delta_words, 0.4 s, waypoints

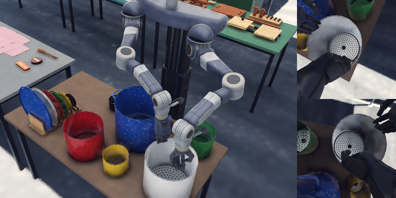R 114 1037 1018, -19 78 59, 36 62 -70, 4, tips 51 87 77, 21 106 124, 4 106 125, -13 107 122, -30 109 99. L 223 1036 765, 31 78 -54, 27 -62 -74, 8, tips 38 -82 87, 21 -106 124, 4 -105 125, -12 -107 122, -30 -109 99. Base. Camera 1345, 3 64 77, 100 -5 0

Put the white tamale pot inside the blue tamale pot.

R down 51 away 2 open 1t500500500m500500500l500501500 L right 7 down 51 near 7 tipaway 0 close 3t512496490i500500501m500500500r500500500l500500500 B500500500
